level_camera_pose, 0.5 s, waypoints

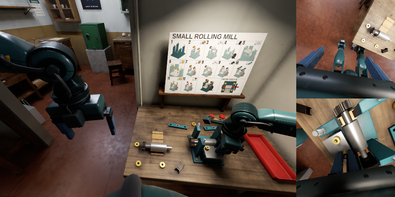R 301 462 243, 0 100 0, 34 0 94, 14. L -165 280 197, 0 100 -1, 99 0 12, 110. Base. Camera 549, 0 61 79, 100 0 0
R575615311500600500534500594014 L459570299500600499599500512110 B500500500

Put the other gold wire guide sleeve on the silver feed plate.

R575615311500600500534500594024
